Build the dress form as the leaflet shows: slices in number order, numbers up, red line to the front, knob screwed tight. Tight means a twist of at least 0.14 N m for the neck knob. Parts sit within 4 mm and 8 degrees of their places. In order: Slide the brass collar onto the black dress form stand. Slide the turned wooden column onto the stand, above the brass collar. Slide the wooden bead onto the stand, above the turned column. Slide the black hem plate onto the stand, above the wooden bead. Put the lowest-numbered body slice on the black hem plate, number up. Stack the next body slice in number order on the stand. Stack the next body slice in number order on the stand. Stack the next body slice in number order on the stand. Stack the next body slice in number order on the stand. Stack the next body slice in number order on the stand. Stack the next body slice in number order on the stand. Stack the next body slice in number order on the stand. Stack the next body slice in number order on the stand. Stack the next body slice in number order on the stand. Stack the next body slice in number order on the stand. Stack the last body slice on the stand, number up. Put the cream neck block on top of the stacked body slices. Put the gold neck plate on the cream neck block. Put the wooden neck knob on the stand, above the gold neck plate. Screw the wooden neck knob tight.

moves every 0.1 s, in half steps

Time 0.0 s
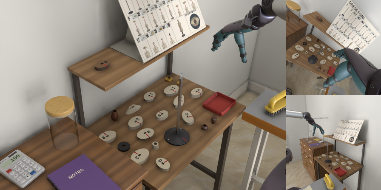C537 R570656516500600500428500569096t515488623i521606624m504606625r487607622l472604602e621592417

R502500500
B503496500
B509488501
B518476503
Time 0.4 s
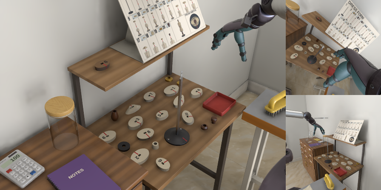C537 R570656518500600500428500569096t515488623i521606624m504606625r487607622l472604602e622592420

B527465504
B532458505
B534455505
B534455505
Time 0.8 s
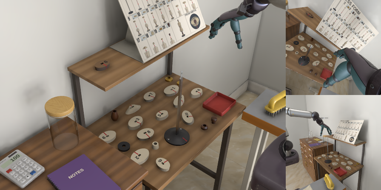C537 R571657543500600500427500568096t515488623i521606624m504606625r487607622l472604602e624592442

B531460505
B524468504
B516478503
B508490501
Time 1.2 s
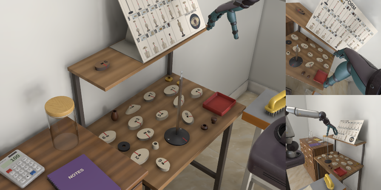C537 R572657558500600500426500567096t515488623i521606624m504606625r487607622l472604602e626592460

hold
hold
hold
R502500502
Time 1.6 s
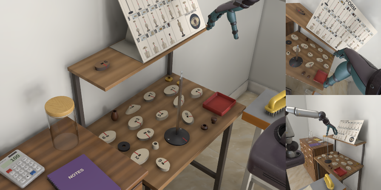C537 R571656558500600500426500567096t515488623i521606624m504606625r487607622l472604602e626592460

hold
hold
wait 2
Ri498500500m500487500r500495501
Ri496500500m500461491r500472499l501485506
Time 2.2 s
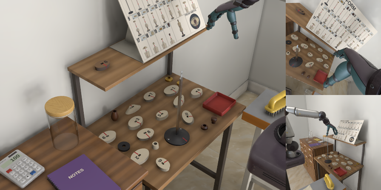C537 R571656558500600500426500567096t515488623i521606624m504604625r487606622l472604602e626592460

Ri495500500m501443468r501440477l505454502
Rm502453454r502441452l507437478
Ri498500500m502477460r505466447l506452454
Rr503492467l504481457
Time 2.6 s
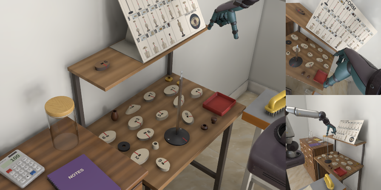C537 R571656558500600500426500567071t515488623i516604624m506544582r490540579l478540584e626592460

Rm501499492r500499492
Rr500500498l501500496
R502506502500502500500t500509501i500491501r499500498l501500498
R503520507498508502500t500512501i500489501
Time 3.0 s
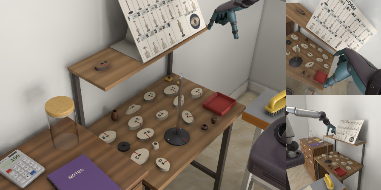C537 R571656558500600500426500567072t515488623i516605624m507544574r490540568l479538562e626592460

R506538511495514503500t500514501i500487501
R507558519495522507500t500512500i500487500
R508576526492530509500t500513500i500486500
R508594534492536511500t500513500i500488500
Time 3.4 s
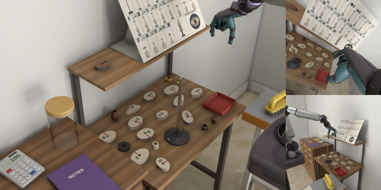C537 R572666561497600497435500576043t515507624i516585625m507543574r490540566l479539560e624592463

R509606542492540513500t500508500r500500499l500500499
R508614546492542513500t500501500i500498500r500501500
R506618546494544513500t499500500i500498500
R506620546496544513500t501513498i501486498m500500498r500500499l500501499
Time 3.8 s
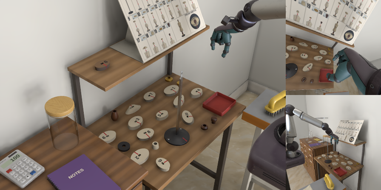C537 R573683567489599493453501588033t515513624i516579625m507543574r490540566l479539559e617593474

R506622548496544513500t500501500i499498500m499500500r500499500l501500500
R505622550498542514500t500500501i499503500r500499500
R501620551498542514500t499495501m500500501r500500501l500500501
R499618553500544512500
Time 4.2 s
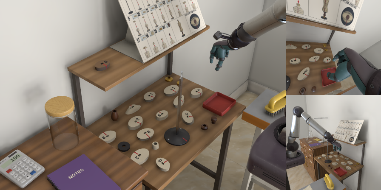C537 R573707577478597495480500598030t515516625i515577625m506543574r490540566l479539559e610597491

R492614555500546512500
R483608560500546512500
R472598566502544513500
R461592570502544513500
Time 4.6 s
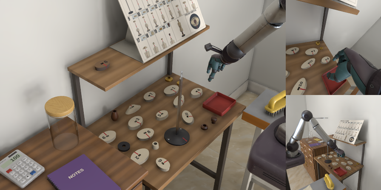C537 R570727588471596502508501600030t515516625i515578625m506543574r490540566l478539560e614607515

R450586574504544513500
R441580577504544511500e450592586
R435574580504542511500e438594574
R428566582504540509500e432596563
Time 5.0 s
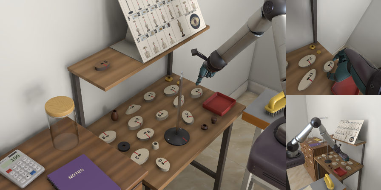C537 R562740601466594510531501595030t515516625i515578625m506543574r490540566l478539560e607623531

R423558586506540509500
R419550589506538509500
R415542590506536509500
R413534590506532509500
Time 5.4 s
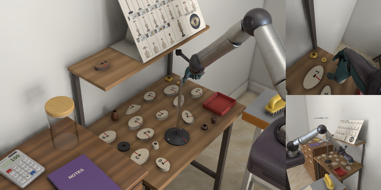C537 R548752619465591522555501584030t515516625i515578625m506543574r490540566l478539560e595641540

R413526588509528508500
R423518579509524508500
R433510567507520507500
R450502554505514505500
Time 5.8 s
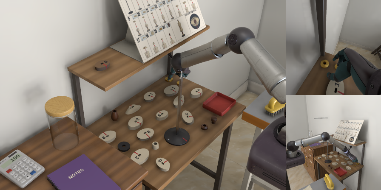C537 R534756634466589531567500574030t515516625i515578625m506543574r490540566l478539560e586661544

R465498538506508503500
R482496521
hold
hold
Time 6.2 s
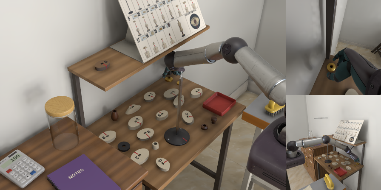C537 R530756639466588534570500571030t515516625i515578625m506543574r490540566l478539560e583669543

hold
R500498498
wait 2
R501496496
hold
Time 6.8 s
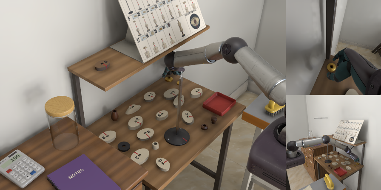C537 R529756639466588534570499572030t515516625i515578625m506543574r490540566l478539560e583669543

hold
hold
R507506505
R512516512
R514526513
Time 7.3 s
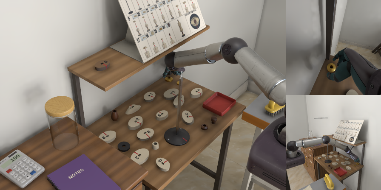C537 R530757640466588534570499572030t515516625i515578625m506543574r490540566l478539560e583670544

R510532510500500502500
R507534505
R504534501
R502526498
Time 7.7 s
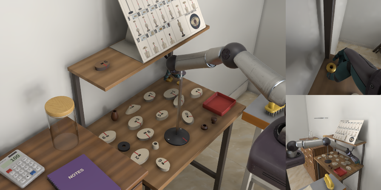C537 R532763641465587534570500572030t515516625i515578625m506543574r490540566l478539560e583676544

R500518498
R502508498
R502504498
hold
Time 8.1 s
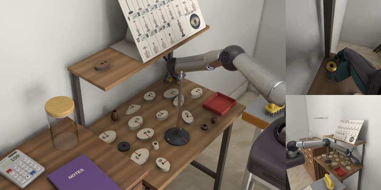C537 R532766641465587534570500572030t515515625i515578625m506543574r490540566l478539560e583678544

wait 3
Rt500506499i500495500
Rt500506500
hold
Rt499504500i500496500
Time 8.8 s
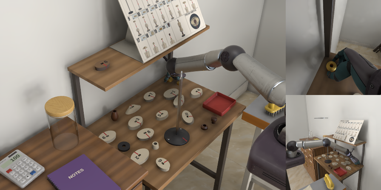C537 R532766641465587534570500572024t516520625i515573625m506543574r490540566l478539560e583678544

Rt499504500i500496500
Rt499505499i500499500
Rt499502500i500499500
Rt500506499i501494499m500500499r500500498l501500499
Rt500509498i501489498m500500497r500500497l501500497
Rt500511498i501488498
R503492492i501490498m500500497r500500497l501500497
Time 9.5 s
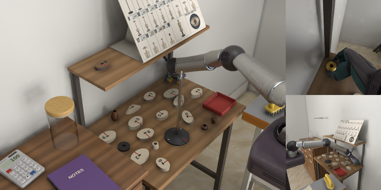C537 R532766641465587534570500572021t516522624i515571625m507543571r490540564l479539557e583678544

R507480483500498500500t500506499i501494499m500500497r500500497l501500497
R515470464500494500500t500505499i501495499m500500497
R525462441500490500500m500500497r500501497l500501498
R533464417500488500500t499503500i500498500
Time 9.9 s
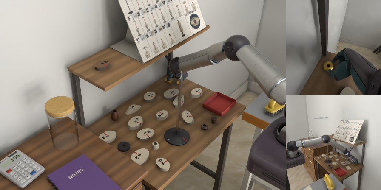C537 R534761634464587533567500574014t516527623i516567624m507544567r490540560l479540554e585667544

R543464398500486500500t500503500i500498500m500501498
R547464387500484500500t499501501i499500501m500500507r500500506l500499506
R546462382498484500500t499502501i499499501
R540456381498484500500t499503501i499498501
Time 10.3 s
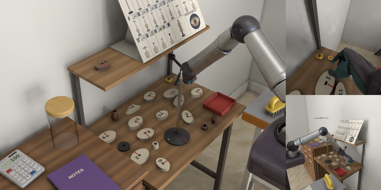C537 R541755614461587529560500580011t515529624i515566625m507543573r490540565l479539559e588645539

R530460400498486500500t500505500i500496500l500500501
R519474438t500506500i500494500
Rt500506500i501494500
Ri501495500
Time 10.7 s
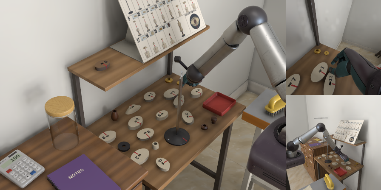C537 R544751604459587527556500583001t515535625i516560626m507544574r490540566l479539560e590634534

Rt500505500i501494500
Rt500505500i500495500
Rt500505500i500494500
Rt500503500i500498500
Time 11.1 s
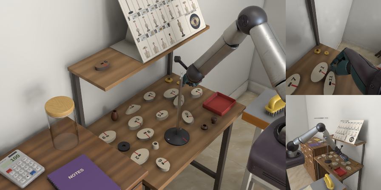C537 R544751604459587527556501583000t515540625i516554626m507544574r490540566l479539560e590634534

Rt500491502i499512502
Rt500478503i498531502
Rt500459500i498547499
Rt500457497i500537498
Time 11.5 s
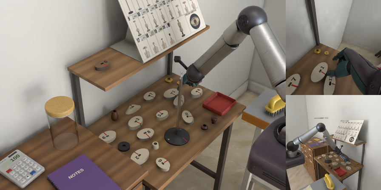C537 R544751604459587527556501583040t515512627i514590628m507544574r490540566l479539560e590634534

hold
Rt500483496i501511497
Rt500494498
hold
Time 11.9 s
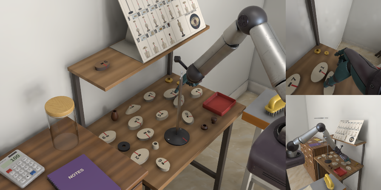C537 R544751604459587527556501583071t515488623i515605624m507544574r490540566l479539560e590634534

R502498502t500511501i499490501
R499496516500500498500t501516500
R498496536499498496500t500516497i500487501
R495496560497494493500t500512491i500488491
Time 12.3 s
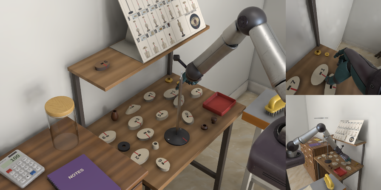C537 R544751608461588526555500583048t515505622i515592625m507544574r490540566l479539560e590635534

R494498580495490493500t501512484i501488487
R494506599496484491500t501509487i501490485
R491514608496480491500t500506500i501494498m500500499r500500499l500500499
R478528608496478489500t499502497i500497495m499500500r500500501l501500500
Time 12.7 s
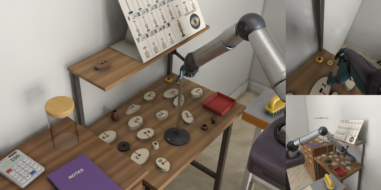C537 R542753625464591519547500588030t516516612i516579613m507544574r490540565l478539559e592644540

R462536595496480489500t499505498i500495499m500500499r500500499l500500499
R445538565496488491500t500513494i501488495m500500497r500500497l500500498
R439534536497498493500t500498499i500502499m500500501r499500500l500500501
R441524510499504496500t501503498i501497496m500500499r499500500l501500500
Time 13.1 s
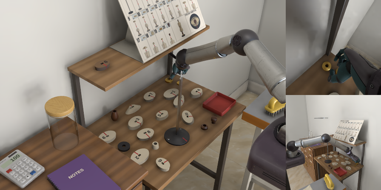C537 R534759636468594514541501591022t516522608i516573609m506543573r490540565l479539559e592662546

R452514495501506496500t500492500i499507499m500500502r500500502l500500502
R471506493i500504499
hold
R498500498500502500500
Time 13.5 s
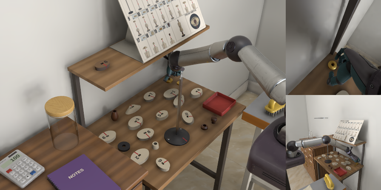C537 R529761636469594515543500590029t516516607i516578608m506544574r490540566l478539560e587668545

hold
hold
R505506507
R509516516
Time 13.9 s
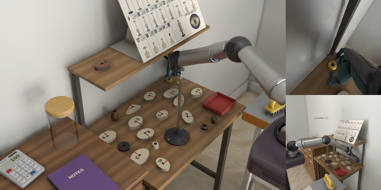C537 R529761637469594515544500590030t516516607i516578608m506544574r490540566l478539560e587669545

R513526521
R509532516
R506532509
R504532503
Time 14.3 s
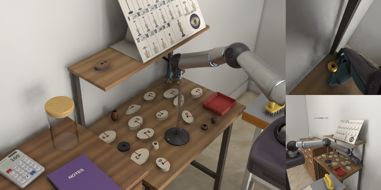C537 R530767639469594515544500590030t516516607i516578608m506544574r490540566l478539560e587676546

R502526498
R500518498
R500510498
hold
